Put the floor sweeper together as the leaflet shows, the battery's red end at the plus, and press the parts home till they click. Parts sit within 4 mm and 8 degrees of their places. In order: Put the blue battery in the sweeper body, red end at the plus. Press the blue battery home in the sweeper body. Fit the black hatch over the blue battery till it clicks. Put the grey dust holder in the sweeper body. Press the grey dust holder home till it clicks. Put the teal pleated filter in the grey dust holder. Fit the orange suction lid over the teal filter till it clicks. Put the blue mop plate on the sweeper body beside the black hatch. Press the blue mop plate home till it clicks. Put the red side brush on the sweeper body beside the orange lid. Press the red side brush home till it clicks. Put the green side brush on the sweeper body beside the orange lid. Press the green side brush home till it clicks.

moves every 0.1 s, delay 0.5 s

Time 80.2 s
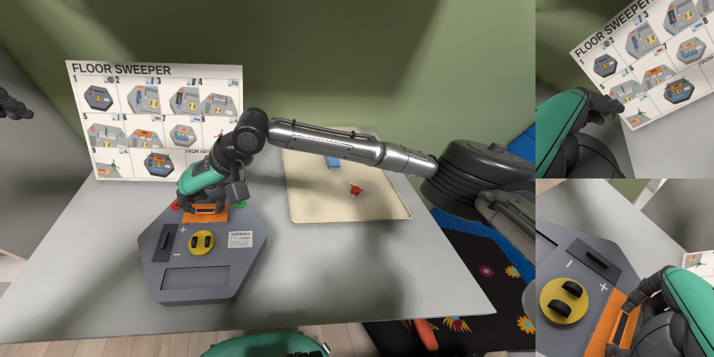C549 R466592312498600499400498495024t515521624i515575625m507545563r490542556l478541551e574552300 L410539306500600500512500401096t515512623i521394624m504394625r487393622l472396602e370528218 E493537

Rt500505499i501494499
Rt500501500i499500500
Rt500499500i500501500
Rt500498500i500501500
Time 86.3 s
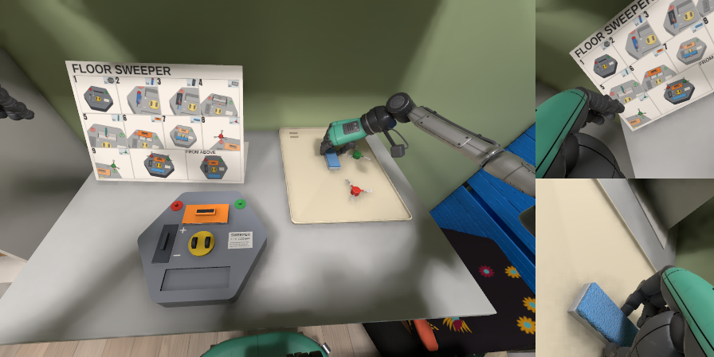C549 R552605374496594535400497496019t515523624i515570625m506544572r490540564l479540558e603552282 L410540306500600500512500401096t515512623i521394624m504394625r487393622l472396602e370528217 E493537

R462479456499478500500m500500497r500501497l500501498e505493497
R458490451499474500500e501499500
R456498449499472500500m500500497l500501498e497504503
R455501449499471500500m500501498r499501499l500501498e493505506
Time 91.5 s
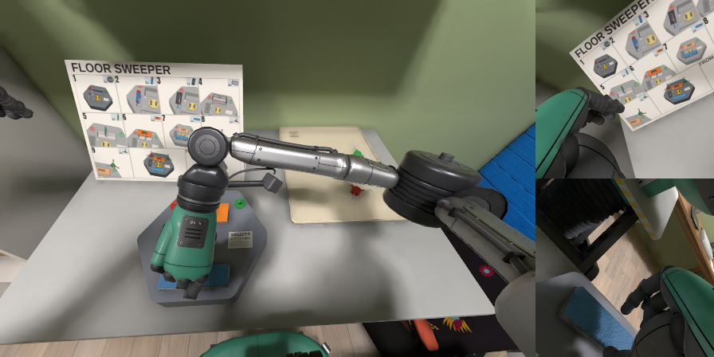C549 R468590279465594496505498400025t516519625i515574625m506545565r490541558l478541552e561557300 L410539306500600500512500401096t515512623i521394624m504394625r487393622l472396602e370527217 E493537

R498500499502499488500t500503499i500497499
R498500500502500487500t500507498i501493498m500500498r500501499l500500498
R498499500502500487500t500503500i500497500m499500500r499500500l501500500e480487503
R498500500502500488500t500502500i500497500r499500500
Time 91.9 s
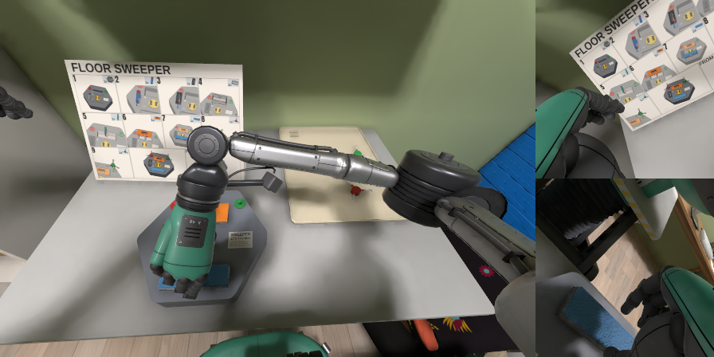C549 R468590279468595496505497400021t515522625i515572625m506544573r490540565l479539558e559556301 L410539306500600500512500401096t515512623i521394624m504394625r487393622l472396602e370527217 E493537

R498500499502500488500t501504499i501495499m500500498r500500498l500500499
R498501499501500490500t500499500i500501500m500501500r500500501l500500501
Rt500503500i500498500r501500500l500500499
R500502500t499498501i499502501m500500502r500500501l500500501
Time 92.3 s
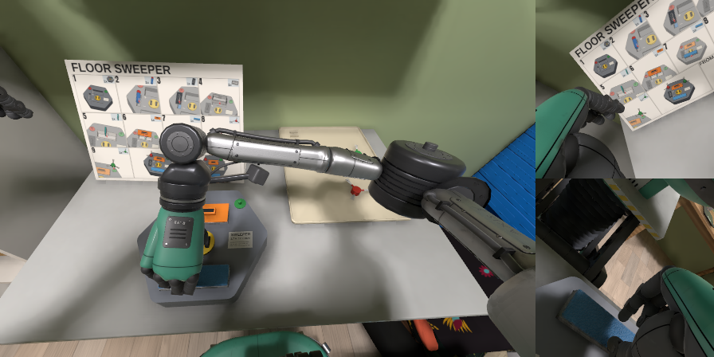C549 R468590279483598498505499400008t515530624i515563625m506543574r490540566l479539560e553553302 L410539306500600500512500401096t515512623i521394624m504394625r487393622l472396602e370527217 E493537

R501505500t500501500i500499500m500500501
R501508500t501506498i501495498m500500498r500500498l500500499
R500509500t500499500i500501500m500499500r500500501l501500500
R500511500i500502501m500500501r500500501
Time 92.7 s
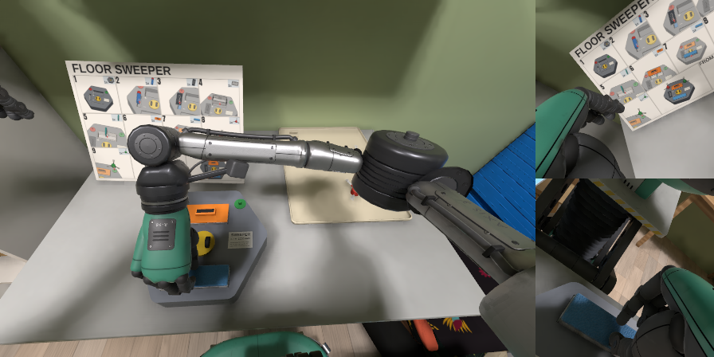C549 R467590279500600500505500400002t515534623i516559624m506544573r490540565l479539559e545549303 L410540306500600500512500401096t515512623i521394624m504394625r487393622l472396602e370528217 E493537

R501514499t500500501i500502501m500500501r500500501
R501516499t500505499i500498499m500500498r500500498l500500499
Rt500510497i500495498m500500497r500500497l500500497
Rm500500497r500500497l501500497
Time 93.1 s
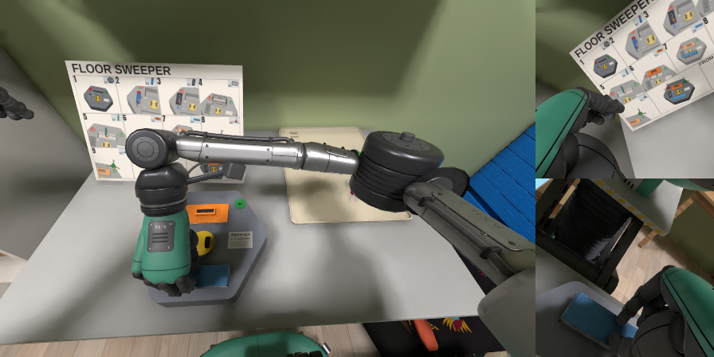C549 R467592279500600500505500400002t515534624i516559625m506544574r490540565l478539559e545550303 L410540306500600500512500401096t515512623i521394624m504394625r487393622l472396602e370528217 E493537

Rm500500497r500500497
Rt500507499i500499500m500500497r500500497l501501497
R501515496m500500497r500500497
R501516497m500500497r500500497
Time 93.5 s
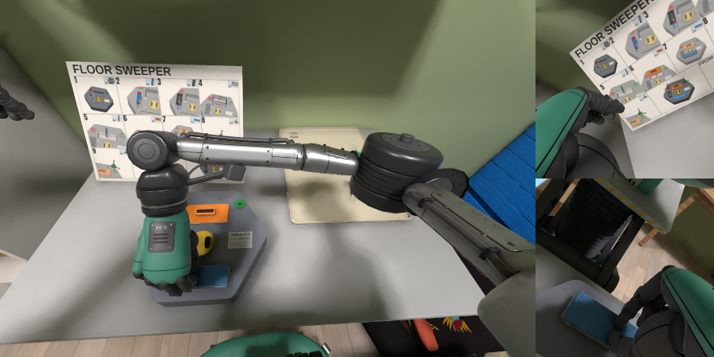C549 R467592279500600501505501400000t516535623i517556624m506544574r490540566l479539559e545551303 L410540306500600500512500401096t515512623i521394624m504394625r487393622l472396602e370528218 E493537

R501517497m500500497r500501497l500500498
Rm500500497l500500498
Rm500500497r500501498
Rt500505499m500500497r499501498l500501499
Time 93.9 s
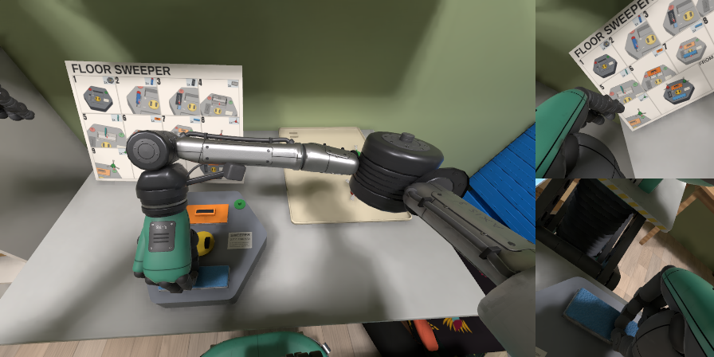C549 R467593280500600502505502400000t516538622i517552622m506544570r490540562l479539556e545550303 L410540306500600499512499401096t515512623i521394624m504394625r487393622l472396602e370528217 E493537

Rl500501499
R501509497t500503500i499502501m500500499r500501500
R501496497t500495501i499510502m500500504r500500503l501499503e501497501
R505483500t500486502i498518503r500499508l500499504
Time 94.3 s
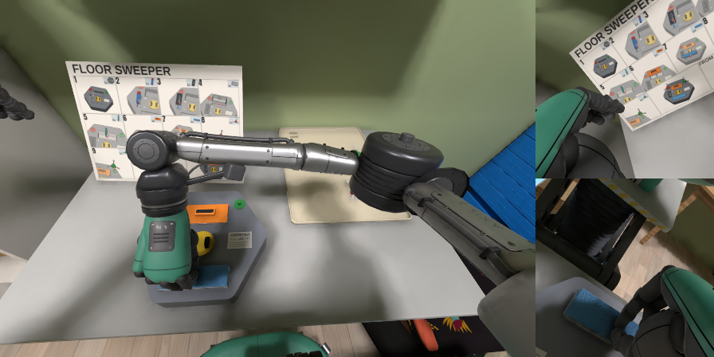C549 R467593280500600502505502400000t516538622i517552622m506544566r490541558l479540553e544550303 L410540306500600500512500401096t515512623i521394624m504394625r487393622l472396602e370528218 E493537

R514471507499501500500t500483502i499519502m500500509l500499507
R528473516499506500500i499513501m500500506l500499505
R542483525499514501500m500500505r500500502
R548493530499522500500r500500502e564498497
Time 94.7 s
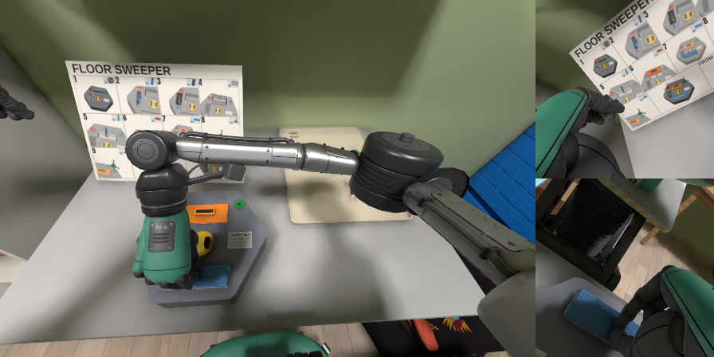C549 R467592279500600502505502400000t515538622i517552623m506544564r490542557l479541552e545550303 L410540306500600500512500401096t515512623i521394624m504394625r487393622l472396602e370527217 E493537

R547498528499527500500m500500502r500500501e565498491
R542500525500530500500e562498485
R539500523500531500500
R538500523499531500500
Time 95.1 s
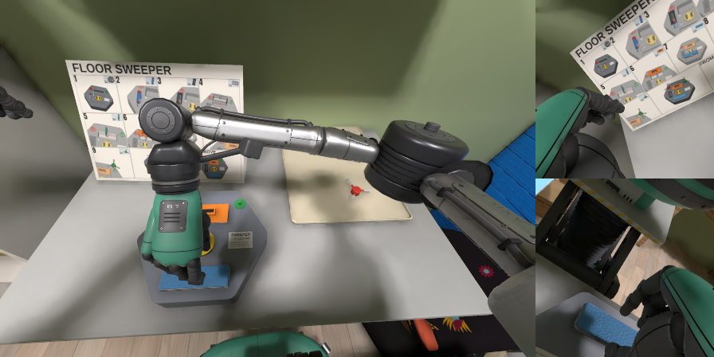C549 R475583283500600500500500400021t515522624i515572625m506544572r490540565l479539559e551547304 L410539306500600500512500401096t515512623i521394624m504394625r487393622l472396602e370528218 E493537

R538500523499531500500
R539500523500531500500
R539500523500531500500
R538500523500531500500e542488465
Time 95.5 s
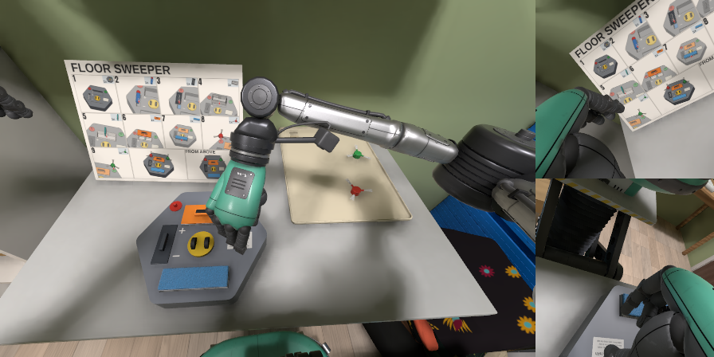C549 R493582294499600500462500408023t515521624i515573625m507544574r490540566l479539559e576546300 L410539306500600500512500401096t515512623i521394624m504394625r487393622l472396602e370528217 E493537

R538500523500531500500
R538500523500531500500
R538500522500531501500
R538500523500532501500
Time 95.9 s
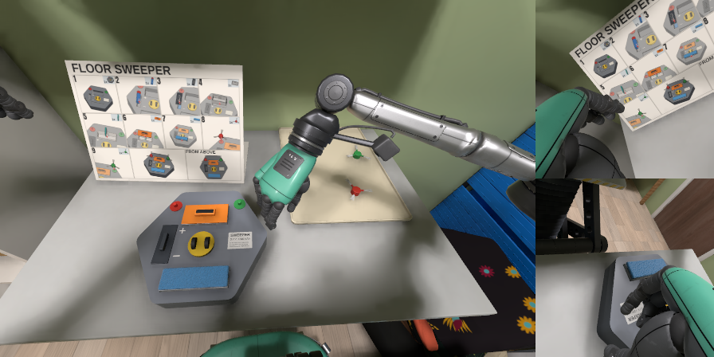C549 R509582303499600499426499433023t515521624i515573625m507544575r490540566l479539559e597545289 L410540306500600500512500401096t515512623i521394624m504394625r487393622l472396602e370527217 E493537

R538500523500532500500
R538500522500531500500
R538500522501531500500
R540500524501531500500
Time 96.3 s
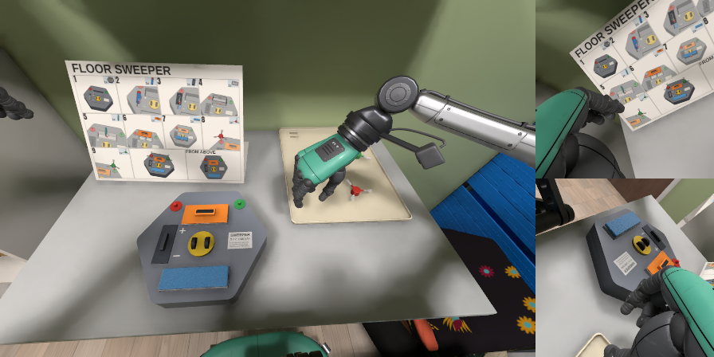C549 R526582314498600500403498476023t515521624i515573625m507544575r490540566l479539559e615540271 L410540306500600500512500401096t515512623i521394624m504394625r487393622l472396602e370528217 E493537

R544501527501530500500
R545508527500526500500
R543519525500518500500
R533528519500510500500
